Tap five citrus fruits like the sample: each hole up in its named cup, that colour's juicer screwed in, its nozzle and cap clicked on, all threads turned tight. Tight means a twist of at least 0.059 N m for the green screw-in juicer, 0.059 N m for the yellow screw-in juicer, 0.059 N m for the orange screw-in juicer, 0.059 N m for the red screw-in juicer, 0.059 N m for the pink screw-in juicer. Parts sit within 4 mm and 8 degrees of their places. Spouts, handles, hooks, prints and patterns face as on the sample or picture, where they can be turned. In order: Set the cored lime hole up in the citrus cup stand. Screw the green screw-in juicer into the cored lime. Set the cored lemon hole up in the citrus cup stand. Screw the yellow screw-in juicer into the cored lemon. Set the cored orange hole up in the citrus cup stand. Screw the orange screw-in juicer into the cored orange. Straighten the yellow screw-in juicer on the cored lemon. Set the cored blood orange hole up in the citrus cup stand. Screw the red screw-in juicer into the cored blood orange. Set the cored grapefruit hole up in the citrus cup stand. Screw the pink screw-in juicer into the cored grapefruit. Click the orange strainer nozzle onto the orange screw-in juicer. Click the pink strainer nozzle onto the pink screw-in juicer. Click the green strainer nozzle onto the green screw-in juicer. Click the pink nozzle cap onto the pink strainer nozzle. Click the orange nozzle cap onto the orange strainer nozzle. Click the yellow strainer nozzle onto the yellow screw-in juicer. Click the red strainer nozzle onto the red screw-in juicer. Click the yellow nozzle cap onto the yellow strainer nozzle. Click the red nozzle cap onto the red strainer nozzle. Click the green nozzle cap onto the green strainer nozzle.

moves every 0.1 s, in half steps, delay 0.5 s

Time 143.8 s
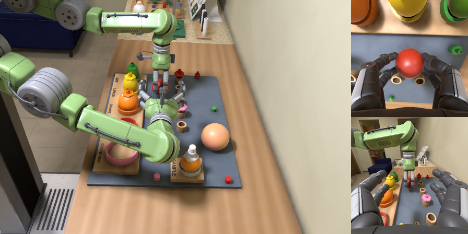C541 R496637441499500600600500501098t518443647i518557646m482557647r482444646e426613398 L495669491500600494499506600048t519533646i518468646m482468646r482533646e418606504

L499470473454500501500
L498470475454500501500
L499468473453500498500
L499470473453500498500
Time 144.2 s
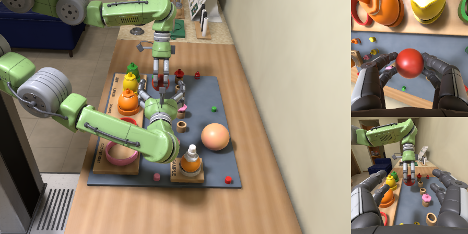C541 R496637441499500600600500501098t518443647i518557646m482557647r482444646e426613398 L495660485500593464499536593048t519533646i518468646m482468646r482533646e417603508

L499470473452500500500
L499472473454500501500
L500470471453500498500
L498472470453500498500
